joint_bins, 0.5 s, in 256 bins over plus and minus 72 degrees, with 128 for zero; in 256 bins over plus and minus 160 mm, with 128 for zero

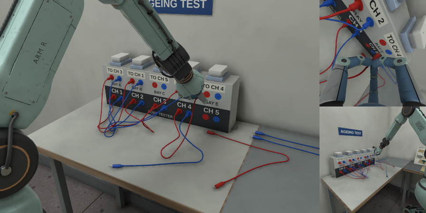R joints 7 20 110 111 8 -56, 606 -42 169, 69 4 -72, 39 -86 33, 1, tips 0 -9 133, 5 3 130, -7 8 132. Torso joints 218. Base. Camera -153 -468 546, 71 56 -43, 61 -79 -3

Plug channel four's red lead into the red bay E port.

127 134 120 120 128 135 0 128 128 128 128 128 128 128 128 128 128 128 128 128
